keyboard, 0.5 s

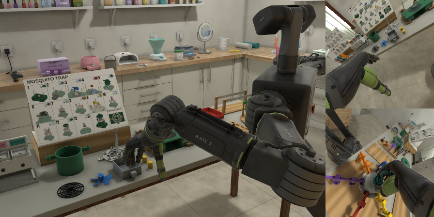R 590 521 1612, 1 100 0, -79 1 -61, 27, tips 15 27 124, 20 69 125, 4 68 125, -12 64 121, -27 66 109. L -49 426 723, 0 100 0, 64 0 -76, 96, tips 15 12 123, 21 -106 124, 4 -106 125, -13 -107 122, -28 -104 102. Base. Camera 646, -1 33 94, 100 2 0

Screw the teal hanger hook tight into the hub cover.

R> a1 f1 s1 e58 x15 thumb 0 1 -1
